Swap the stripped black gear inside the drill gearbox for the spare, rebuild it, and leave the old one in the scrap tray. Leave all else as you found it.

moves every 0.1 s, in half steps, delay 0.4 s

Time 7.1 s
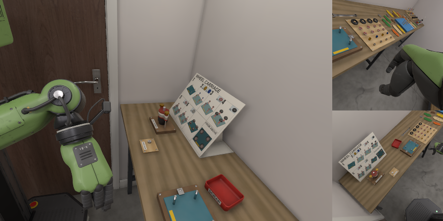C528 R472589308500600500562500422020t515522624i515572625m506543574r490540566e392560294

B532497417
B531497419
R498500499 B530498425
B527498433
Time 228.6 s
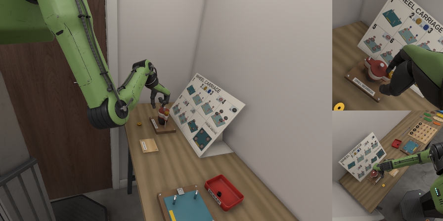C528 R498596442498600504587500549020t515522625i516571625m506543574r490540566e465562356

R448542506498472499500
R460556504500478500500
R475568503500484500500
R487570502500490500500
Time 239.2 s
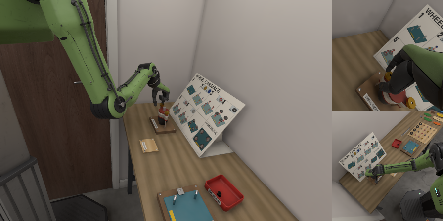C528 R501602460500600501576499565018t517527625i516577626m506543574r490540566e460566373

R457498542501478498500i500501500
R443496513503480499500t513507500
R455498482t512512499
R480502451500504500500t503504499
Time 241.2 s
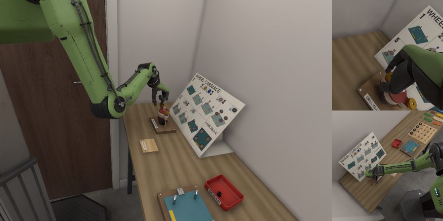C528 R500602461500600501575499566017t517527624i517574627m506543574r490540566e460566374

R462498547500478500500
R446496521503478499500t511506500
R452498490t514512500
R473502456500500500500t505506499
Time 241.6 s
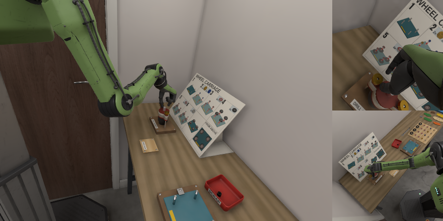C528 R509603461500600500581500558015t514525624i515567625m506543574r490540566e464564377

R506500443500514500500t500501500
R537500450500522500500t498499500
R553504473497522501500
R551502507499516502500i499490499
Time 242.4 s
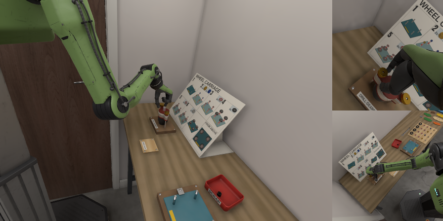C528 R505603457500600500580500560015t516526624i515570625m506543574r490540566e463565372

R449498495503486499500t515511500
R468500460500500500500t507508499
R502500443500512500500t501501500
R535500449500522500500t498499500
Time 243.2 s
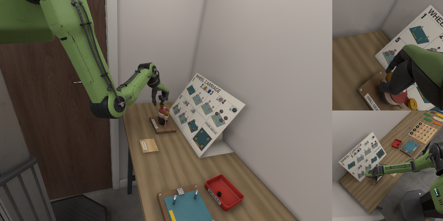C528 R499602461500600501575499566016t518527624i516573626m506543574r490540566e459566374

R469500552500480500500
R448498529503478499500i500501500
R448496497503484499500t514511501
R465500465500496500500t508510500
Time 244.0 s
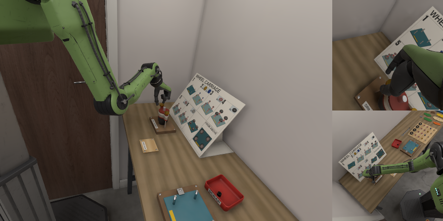C528 R501603466500600500573500568016t515524624i515568625m506543574r490540566e459566379

R528498503500510500500i500495499
Ri500499500
hold
hold
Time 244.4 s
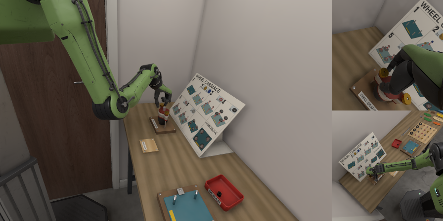C528 R504603457500600500580500561016t516526624i515571626m506543574r490540566e462565372

R501498498
hold
R501500503
R509500512
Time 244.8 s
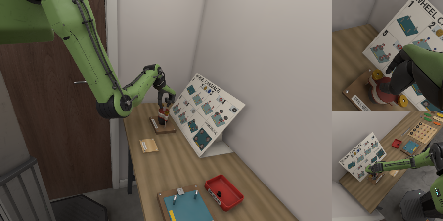C528 R508603458500600500582500557015t516526625i515568625m506543574r490540566e464564373

R513500524
R502500543500492500500
R481500551500482500500
R457498542501478498500
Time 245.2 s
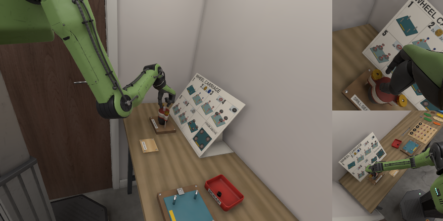C528 R508603457500600500582500557015t516526625i515568625m506543574r490540566e464564373

R442498519503480499500t512506500
R452498487t515511500
R476500455500502500500t505506499
R513500443500516500500t500501500
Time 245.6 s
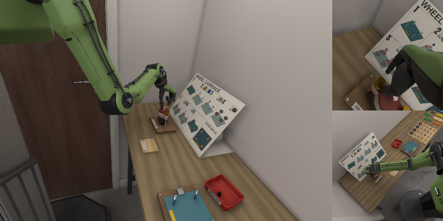C528 R508603464500600499579501562020t505521624i515568625m506543574r490540566e464564380

R542500453500524500500t498499500
R556504480497522501500t498498500
R549502515i499491499
R522498548500498500500i500498500
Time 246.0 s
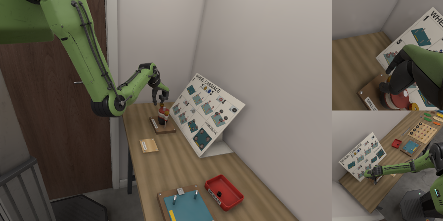C528 R499603463500600500574500568014t518527624i515568625m506543574r490540566e459566376

R487500560500486500500t499500500
R458498543500478500500i500501500
R442496519503480499500t512506501
R453496486t514512500
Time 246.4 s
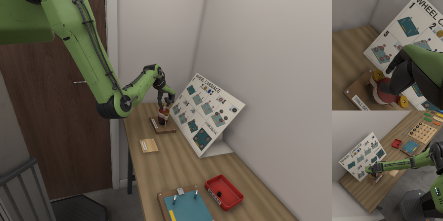C528 R508603459500600500581500558015t516526624i515568625m506543574r490540566e464564375

R476500455500502500500t505506500
R513502443500516500500t500501500
R542500453500524500500t498499500
R556504480497522501500i499492499
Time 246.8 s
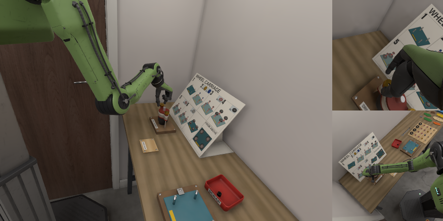C528 R502603466500600500574500567019t513522625i515568625m506543574r490540566e460566381

R551502516i500491499
R522498548500496500500i500498500
R487500560500484500500
R457498544500478500500t502501500
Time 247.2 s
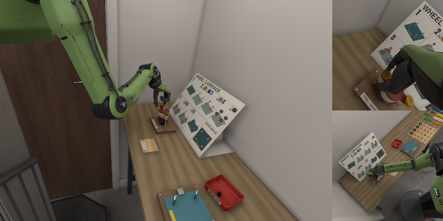C528 R503603458500600500579500562017t516527625i515575626m506543574r490540566e462565372

R442496519502480501500t512505501
R453496486t515511500
R476500455500502500500t505506500
R513502443500516500500t500501500
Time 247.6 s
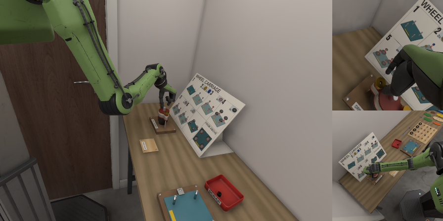C528 R508603464500600499579501562019t505521624i515567626m506543574r490540566e463564380

R542500453500524500500t498499500
R556504480497522501500
R549500515500512500500i500491498
R522498548500496500500i500498499
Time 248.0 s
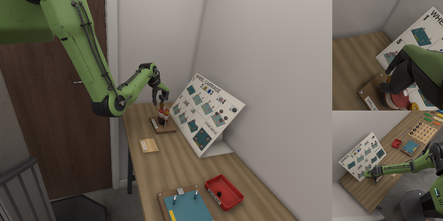C528 R499603463500600500574500568014t517527625i515568626m506543574r490540566e459566376

R487500560500484500500
R458498543500478500500
R445496518503480499500t512506500
R454498484t513512499
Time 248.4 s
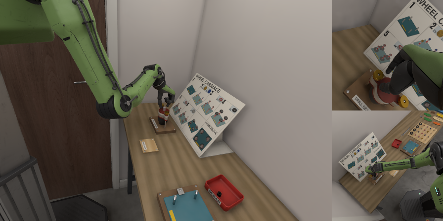C528 R508603459500600500582500558015t516526625i515568625m506543574r490540566e464564375

R476502455500502500500t504505499
R512500444500516500500t499500500
R543500456500524500500
R556504480497522501500
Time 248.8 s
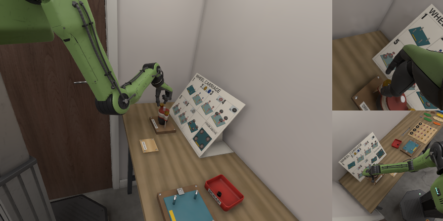C528 R502603466500600500574500567018t513522625i515567625m506543574r490540566e460566381

R550500514i499491499
R522496548500498500500i500498500
R487500560500484500500
R458500543500478500500i500501500
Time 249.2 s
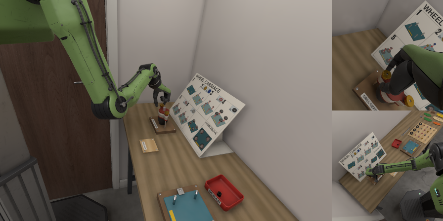C528 R503603459500600500578500562018t516526624i515574626m506543574r490540566e462565372

R442498519503480499500t512506501
R453496486t515511500
R476500455500502500500t505506499
R513500443500516500500t500501500
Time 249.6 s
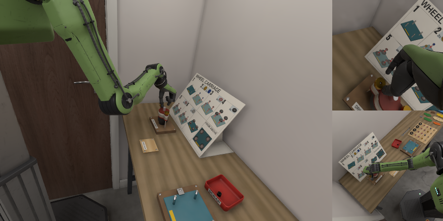C528 R508603464500600499579501562019t504521624i515567625m506543574r490540566e463564380

R542500453500524500500t498499500
R556504480497522501500i499492499
R549502515i500491499
R522498548500496500500i500498500
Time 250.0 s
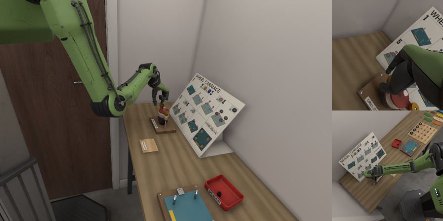C528 R499603463500600500574500568014t518527624i515568625m506543574r490540566e459566376

R487500560500484500500
R457498544500478500500t502501500
R442496519503480499500t511506501
R453496486503490499500t514511500
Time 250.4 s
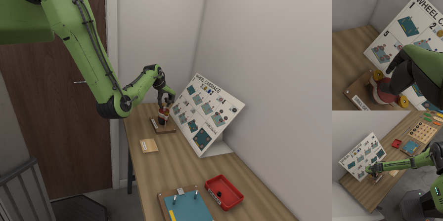C528 R509603459500600500582500558014t516526624i515568625m506543574r490540566e464564375

R476500455500502500500t504505500
R513500443500516500500t500501500
R540500452500522500500t498499500
R535506469492508498500
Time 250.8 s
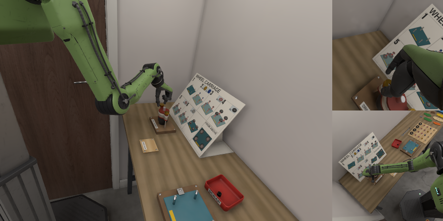C528 R502603466500600500574500568018t513522625i515567625m506543574r490540566e460566381

R512502496490486494500i500491499
R499498513488474488500i500498500
R495498520488470488500
R495500520488470488500
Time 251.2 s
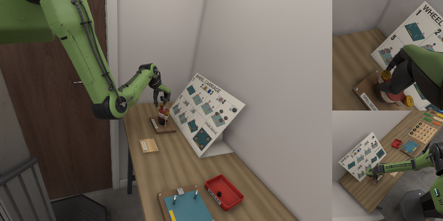C528 R503603458500600500578499562018t516527625i515575626m506543574r490540566e462565372

R494502518490470489500
R495502516491470488500i500499499
R495500513491472488500
R497500510495482492500
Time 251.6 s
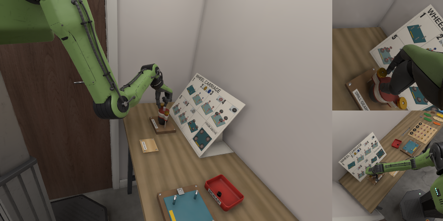C528 R505603458507599493569500572015t515526624i515568626m506543574r490540566e462565374

R497500505
hold
Rt500505500i500498501
R500500500500500500500i500497501
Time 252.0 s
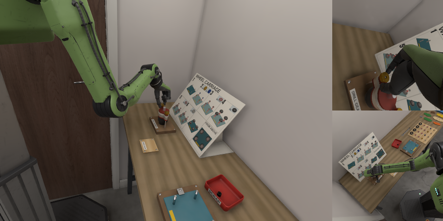C528 R504603462518598489552500585015t515526624i515567625m506543574r490540566e460566377

R500500500t500501500i500496500
Ri501493500
Ri500495500
Rt501510498i501492498m500500499r500500499
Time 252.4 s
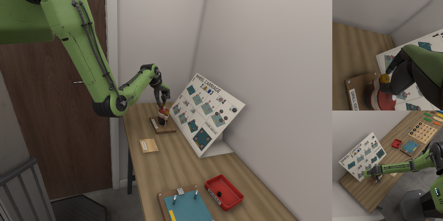C528 R504603462519597489550500587014t515526625i515567625m506543574r490540566e460566377

Rt501519495i502486495m500500497r500500497
Rt502525492i503480492
R500500500502502501500t502521494i503483494m500500497r500500497
R500498500503512507500t502513496i502489496m500500497r500500497
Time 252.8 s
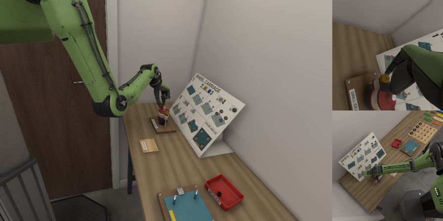C528 R504603462520597489550500587012t515526625i515563626m506543574r490540566e460566377

R502498501507522511500t501511497i501492497m500500497
R502498501511528513500i501491497m500500497r500500497
R503498499511528513500m500500497
R504498498511528513500t503511498m500500497r500501497
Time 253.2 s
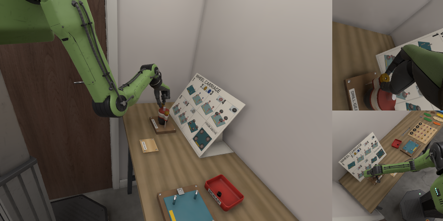C528 R504603462519598489550500586009t515529624i515562626m506544571r490540563e460566377

R504498498512528512500
R504498498513528513500t504511497m500500497r500501498
R502500497514528511500
R502500497514526511500t505514496i502489496m500501498r500501499
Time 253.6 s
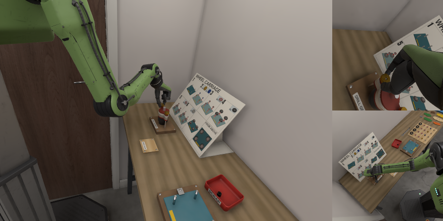C528 R504603462509599493564500576010t513528624i515563625m507544567r490540559e461566377

R501498498513522510500t505516496i502486496
R501498498509514505500t505518495i503484495r500501499
R500498500503506502500t505520494i503482494
Rt505522493i503480493
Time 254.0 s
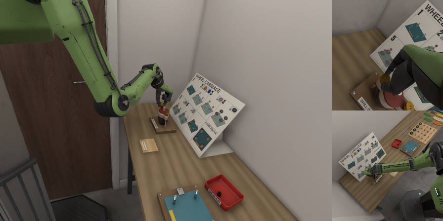C528 R504603462499600501578500562010t513529624i515563625m507544564r490542557e462565376

hold
Rt506522493
hold
Rt503511497i501490497
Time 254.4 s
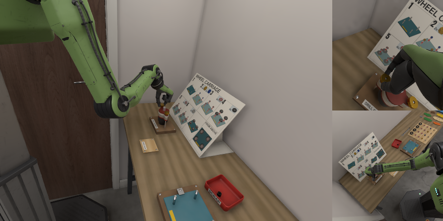C528 R504603462495600508585500553009t514529624i516562625m507545563r490543556e462565375

Rt499500500i501500500
Rt500499500i500501500
R500500500t500498500i500503500
Rt501497500i500503500
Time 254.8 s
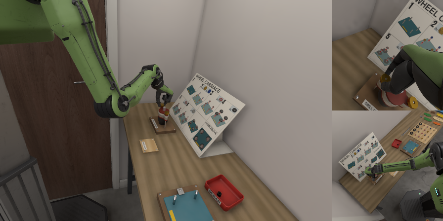C528 R504603462495600507584500554009t514529624i515562625m507545563r490543556e462565375

Rt501493500i500508500m500500502r500499502
Rt502490500i500511500m500499506r500499505
Rt501493500r500499506
R500500500t501496500m500500506r500499506
Rm500500506r500499505
Rr500499504
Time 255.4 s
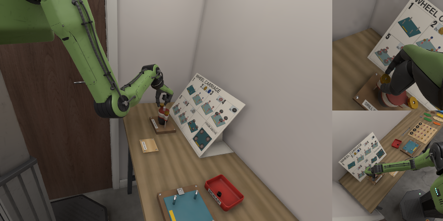C528 R504603462495600507585500553017t513524624i516568626m507545563r490543556e462565375

hold
R500492500500502500500
R500476500
R499462497500506500500
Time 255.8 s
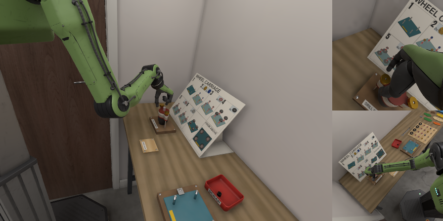C528 R504603462495600507585500553028t515517624i515576625m507544571r490541564e462565375

R498454492500508500500
R495458474498510499500
R493468449497510498500
R490480427495512497500
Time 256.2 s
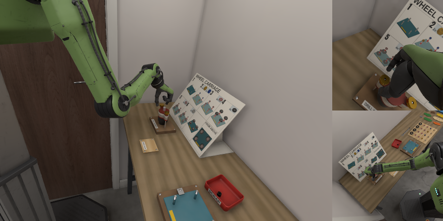C528 R504601462495600507585500553028t515517624i515576625m507544574r490540566e462565375

R489486412492510498500
R488492407490512497500
R486494406490514497500
R487494408492518498500
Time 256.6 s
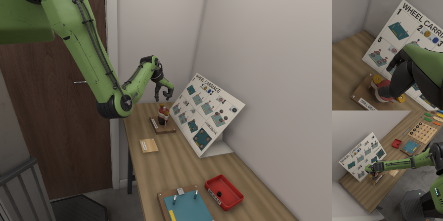C528 R504593457496600507588500547028t515517624i515576625m507544574r490540566e465564372

R489492409496524500500
R489492417498528499500
R491494425500528500500
R493496442500524500500
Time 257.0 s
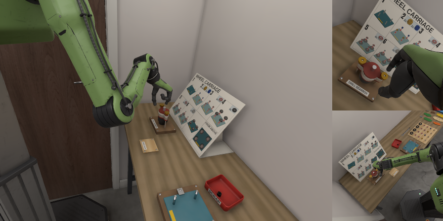C528 R502591438499600502592500539029t515517624i515576625m507544574r490540566e469560355

R496498460500518500500
R497498477497512501500
R498500492
hold
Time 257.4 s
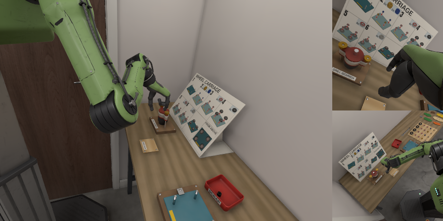C528 R500589420500600501598500522029t515517624i515576625m507544574r490540566e473551340

hold
hold
hold
hold
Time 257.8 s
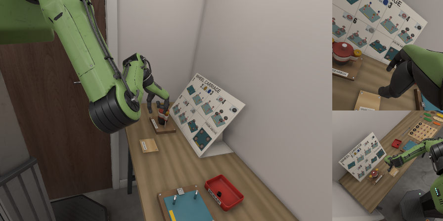C528 R499589414500600500599500513029t515517624i515576625m507544574r490540566e475548337

hold
hold
hold
hold
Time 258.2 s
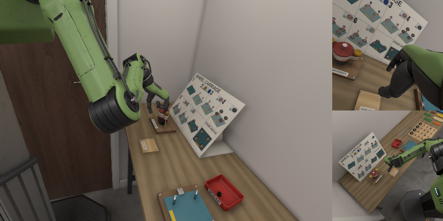C528 R499589415500600500599500513029t515517624i515576625m507544574r490540566e475548337

hold
hold
hold
hold
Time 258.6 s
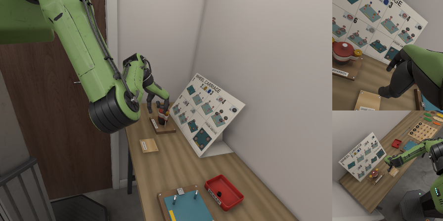C528 R499589415500600500599500513029t515517624i515576625m507544574r490540566e475548337

done
